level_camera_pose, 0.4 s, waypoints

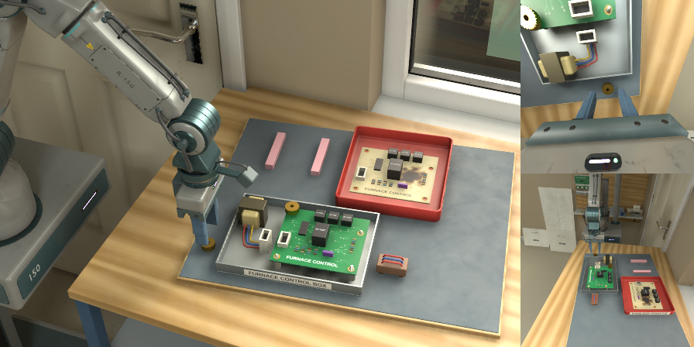R -147 1061 1047, 0 100 0, -30 0 -95, 40. Base. Camera 1122, -3 67 74, 100 5 0
R463765512500600500470500405040 B500500500

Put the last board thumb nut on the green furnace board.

R463773511500600500473500404040
